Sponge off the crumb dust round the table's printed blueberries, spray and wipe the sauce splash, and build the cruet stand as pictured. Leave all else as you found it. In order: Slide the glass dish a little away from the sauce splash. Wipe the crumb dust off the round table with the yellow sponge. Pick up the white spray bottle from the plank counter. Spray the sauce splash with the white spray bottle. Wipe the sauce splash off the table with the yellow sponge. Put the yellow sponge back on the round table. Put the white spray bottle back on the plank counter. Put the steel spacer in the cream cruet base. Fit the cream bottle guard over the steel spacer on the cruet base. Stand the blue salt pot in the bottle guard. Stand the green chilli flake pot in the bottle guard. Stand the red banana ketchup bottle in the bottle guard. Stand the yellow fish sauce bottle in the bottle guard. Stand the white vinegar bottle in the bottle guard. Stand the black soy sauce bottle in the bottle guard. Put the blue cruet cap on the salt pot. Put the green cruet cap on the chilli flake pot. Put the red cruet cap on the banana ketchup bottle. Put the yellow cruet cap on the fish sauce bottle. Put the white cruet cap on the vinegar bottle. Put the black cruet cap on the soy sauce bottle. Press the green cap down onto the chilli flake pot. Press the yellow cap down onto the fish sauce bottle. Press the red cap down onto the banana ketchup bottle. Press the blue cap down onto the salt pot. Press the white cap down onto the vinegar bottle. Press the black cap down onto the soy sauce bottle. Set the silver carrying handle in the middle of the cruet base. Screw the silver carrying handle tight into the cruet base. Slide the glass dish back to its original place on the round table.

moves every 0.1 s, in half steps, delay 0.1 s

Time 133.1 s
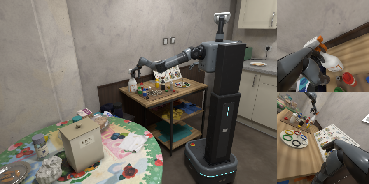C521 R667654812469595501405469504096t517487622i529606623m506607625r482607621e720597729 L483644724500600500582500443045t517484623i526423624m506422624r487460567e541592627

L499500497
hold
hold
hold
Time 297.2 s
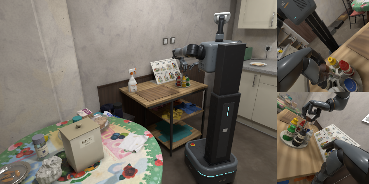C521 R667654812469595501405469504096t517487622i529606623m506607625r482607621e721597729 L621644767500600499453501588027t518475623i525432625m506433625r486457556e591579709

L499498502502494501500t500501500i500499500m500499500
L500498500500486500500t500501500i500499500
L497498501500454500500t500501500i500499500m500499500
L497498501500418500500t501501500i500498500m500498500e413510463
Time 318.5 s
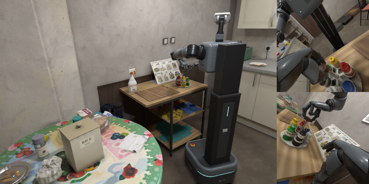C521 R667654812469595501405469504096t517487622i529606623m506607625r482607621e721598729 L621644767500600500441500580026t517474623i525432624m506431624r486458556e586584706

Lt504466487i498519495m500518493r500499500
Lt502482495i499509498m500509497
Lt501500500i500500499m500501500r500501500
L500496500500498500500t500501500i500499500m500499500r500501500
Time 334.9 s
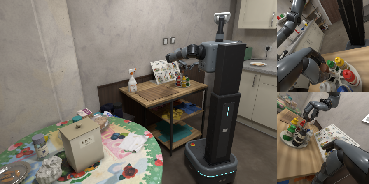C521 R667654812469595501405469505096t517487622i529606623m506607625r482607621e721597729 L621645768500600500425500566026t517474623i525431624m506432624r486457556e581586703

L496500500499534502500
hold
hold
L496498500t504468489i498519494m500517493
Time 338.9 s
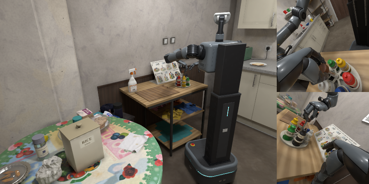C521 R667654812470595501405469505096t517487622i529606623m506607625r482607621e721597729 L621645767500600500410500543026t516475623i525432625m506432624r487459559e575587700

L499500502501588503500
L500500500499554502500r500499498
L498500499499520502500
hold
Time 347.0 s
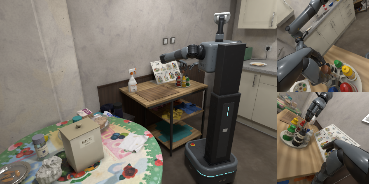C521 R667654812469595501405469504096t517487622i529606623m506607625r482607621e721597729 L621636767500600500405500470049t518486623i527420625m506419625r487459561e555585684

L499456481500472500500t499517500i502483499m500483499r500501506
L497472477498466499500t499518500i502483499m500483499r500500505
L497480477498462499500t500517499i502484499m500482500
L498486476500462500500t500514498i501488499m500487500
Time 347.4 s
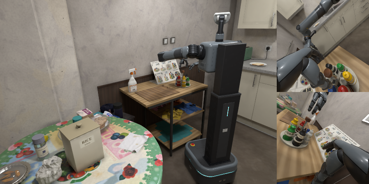C521 R667654812469595501405469504096t517487622i529606623m506607625r482607621e720597729 L621630763500600500414500449088t517505624i528400625m506400625r487460566e549581678

L499490474500462500500
L499490474500462500500i500498499
L499488474500462500500
L499488474500464500500
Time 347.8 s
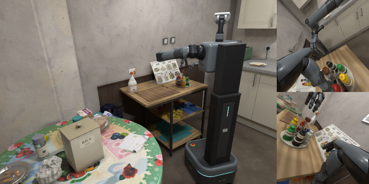C521 R667654812469595501405469504096t517487622i529606623m506607625r482607621e720597729 L620628757500600500432500427096t517513622i529397624m506393624r487460566e545579671

L498488476498462499500
L498488476498462499500
L498490476500466500500
L500494484500478500500
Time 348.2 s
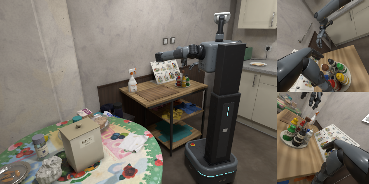C521 R667654812469595501405469504096t517487622i529606623m506607625r482607621e721597729 L620625751500600500456500410096t517513622i529398625m506393624r487460566e543580667

hold
hold
hold
L500500500
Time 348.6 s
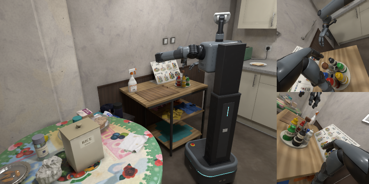C521 R667654812469595501405469504096t517487622i529606623m506607625r482607621e721597729 L620625751500600500457500410096t517513622i529398625m506393624r487460566e543580667

R503496499t500506502i500497501m500497500r500497500
R516478493501506503500t500508502i500495502m500495500r500495500
R530460485501512503500r500495500
R545442475502518504500t500504500i499494501m500495500r500495500
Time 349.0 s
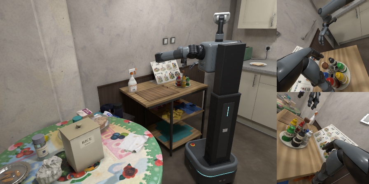C521 R670650810469595503405469508091t517495624i529602625m506603625r482603621e729602725 L620625751500600500457500410096t517513622i529398625m506393624r487460566e543580667

R555424469501522505500i500496500m500495500r500495500
R562416464501524505500i500498499
R561412466503524506500i500502498
R561414466503524506500i500503498
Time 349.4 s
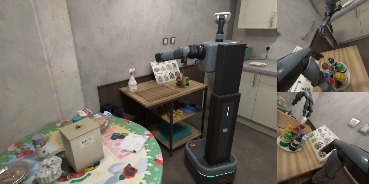C521 R684630803467594512410465526083t517496623i528594627m506598625r483598621e750607712 L620625751500600500457500410096t517513622i529398625m506393624r487460566e543580667

R566418466501524505500i500504498e579490447
R569424464500526507500i500504498
R576432461502528508500t500501500i501507498
R582442457503532506500t500505501i501506499m500499500
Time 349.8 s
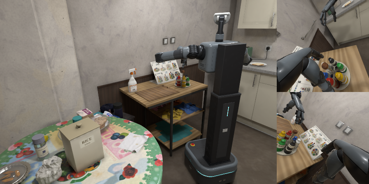C521 R698616796466592519418461541083t517496623i528594627m506598625r483598621e767605699 L620625751500600500457500410096t517513622i529398625m506393624r487460566e543580667

R587452453503534506500t500499500i500504498m500499500
R587462453502534508500t500499500m500500499
R586468455502534508500i500500499m500501500
R575474462501530505500t500499500m500501500
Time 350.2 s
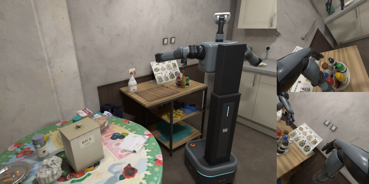C521 R719606785468589531435455561085t517496624i528598625m506598624r483598621e777605680 L620625751500600500457500410096t517513622i529398625m506393624r487460566e543580667

R561482471501524503500
R537490484502514501500
R515496495
hold
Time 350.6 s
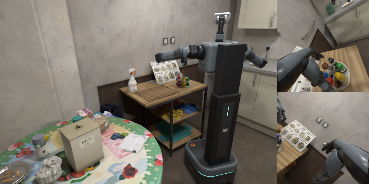C521 R725604782469589535441454566086t517496624i528598625m506598624r483598621e779605671 L620625751500600500457500410096t517513622i529398625m506393624r487460566e543580667

hold
hold
B497500501
B488500505
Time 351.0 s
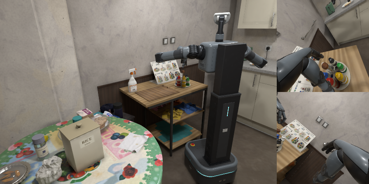C521 R725604782470589535441454566086t517496624i528598625m506598624r483598621e779605671 L620625751500600500457500410096t517513622i529398625m506393624r487460566e543580666

B475500510
B463499516
B454499521
R499494490 B446499523
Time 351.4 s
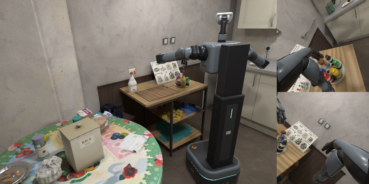C521 R722604771468589533438454564086t517496624i528598625m506598624r483598621e781605661 L618625735500600500461500408096t517513622i529398625m506393624r487460566e545580647

B440499523
L500500500 B436498525
B434498527
B435498525
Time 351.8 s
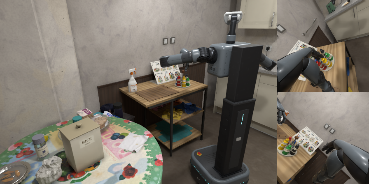C521 R718604745465589530433454558086t517496624i528598625m506598624r483598621e785605644 L617625701500600500469500405096t517513622i529398625m506393624r487460566e551580612

B438499522
B445499520
B453499518
R500506507 B462499516
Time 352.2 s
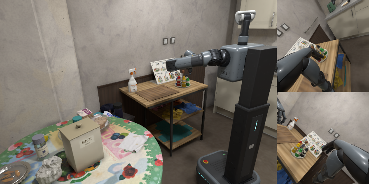C521 R717604727464589529430454554086t517496624i528598625m506598624r483598621e790605628 L619625677500600500474500403096t517513622i529398625m506393624r487460566e559580581

R499504506 L499504506 B474499510
B486500504
B497500501
B503500504
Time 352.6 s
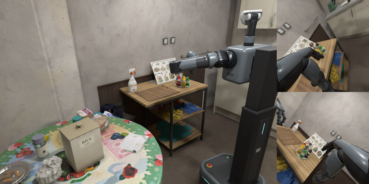C521 R717604720463589528429454553086t517496624i528598625m506598624r483598621e792605623 L620625669500600500476500403096t517513622i529398625m506393624r487460566e561581571

B507500510
B510500517
B514500523
L497500498 B517500528
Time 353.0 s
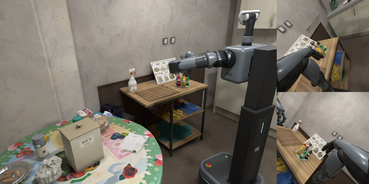C521 R706604727462589526426454549086t517496624i528598625m506598624r483598621e787605631 L612625670500600500481500402096t517513622i529398625m506393624r487460566e559581570

B520500533
B523501538
R496502502 B527501543
R496500500 L498500499 B530501547
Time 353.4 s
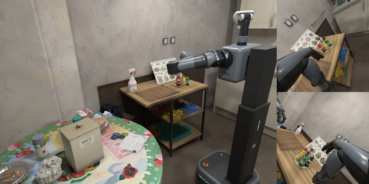C521 R685604736459589522422454542086t517496624i528598625m506598624r483598621e774605650 L598625670500600500491500400096t517513622i529398625m506393624r487460566e554580564

B533501550
B535502556
L498500499500498500500 B538502561
B540502564
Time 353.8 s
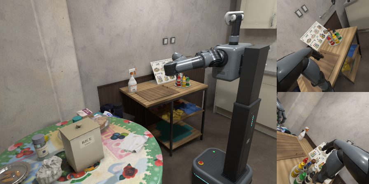C521 R645604747456589514415454526086t517496624i528598625m506598624r483598621e752605676 L571625666500600500510500401096t517513622i529398625m506393624r487460566e548580555

B542503567
B545503572
L497500498 B548504575
R494500499 B548504575
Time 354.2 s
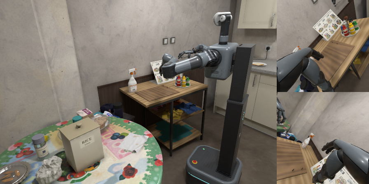C521 R596604750454589504412454508086t517496624i528598625m506598624r483598621e717605703 L541625655500600500531500405096t517513622i529398625m506393624r487460566e543580542

B550504577
B552504580
B552504581
B554505585
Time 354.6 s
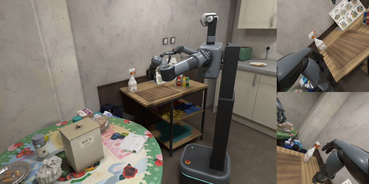C521 R548604742454589494412454489086t517496624i528598625m506598624r483598621e671605724 L514625638500600500551500414096t517513622i529398625m506393624r487460566e541580527

B555505585
B555505584
B555505583
B556505585
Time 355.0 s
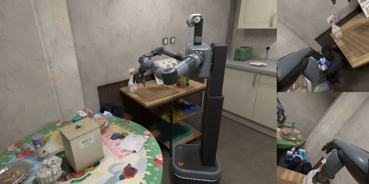C521 R493604720457589483418454466086t517496624i528598625m506598624r483598621e616605734 L488625610500600500571500430096t517513622i529398625m506393624r487460566e542580509

B555505585
B555505585
B556505585
B555505583
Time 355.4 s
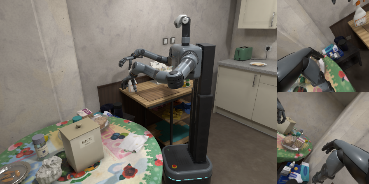C521 R446604684463589472429454446086t517496624i528598625m506598624r483598621e561605729 L469625576500600500587500451096t517513622i529398625m506393624r487460566e548580493

B553505581
B551505580
R504496500500500500500 B551505577
R503498499 B549504574
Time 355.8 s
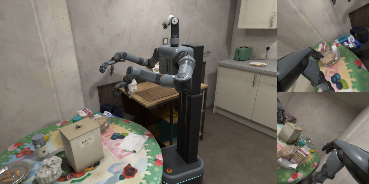C521 R408604634473589463447454429086t517496624i528598625m506598624r483598621e512605712 L460625537500600500597500477096t517513622i529398625m506393624r487460566e557580480

B548504572
B545504569
B543504565
B540504560
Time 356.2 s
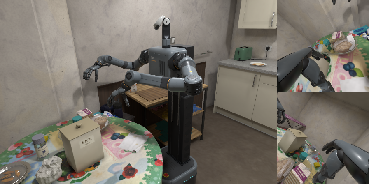C521 R389605588481589458463454419086t517496624i528598625m506598624r483598621e473605686 L461625505500600500600500498096t517513622i529398625m506393624r487460566e568580470

L503498502 B538503555
R503498502 B536503550
B533502545
B530502542
